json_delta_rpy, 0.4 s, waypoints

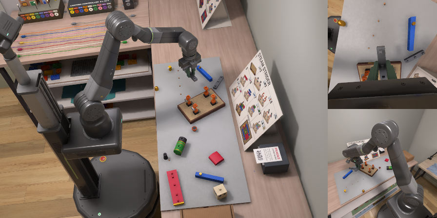R 571 217 150, -1 0 -100, 88 48 -1, 19. Base. Camera 524 -1143 1548, -6 63 -77, 99 -5 -12

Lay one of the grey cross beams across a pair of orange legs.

{"arm": {"position": {"x": 68.9, "y": -76.1, "z": -7.7}, "rotation": {"roll": 0.0, "pitch": -0.3, "yaw": -2.1}, "grip": 0.00}, "base": {"forward": 0.0, "left": -0.1, "turn_left": 0.0}}
